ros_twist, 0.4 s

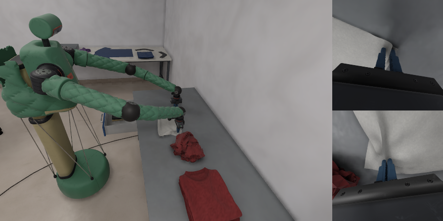R 959 -251 814, 0 0 -100, 0 100 0, 2. L 1027 87 818, 0 0 -100, 100 0 0, 12. Base. Camera 569 -1282 1814, 21 79 -58, 98 -21 5

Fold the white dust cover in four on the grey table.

right_twist: {linear: {x: 0.006, y: -0.006, z: -0.002}, angular: {x: 0.00, y: 0.00, z: 0.00}}
right_gripper: {position: 0.003}
left_twist: {linear: {x: 0.016, y: 0.000, z: 0.003}, angular: {x: 0.00, y: 0.00, z: 0.00}}
left_gripper: {position: 0.022}
cmd_vel: {linear: {x: 0.000, y: 0.000}, angular: {z: 0.000}}
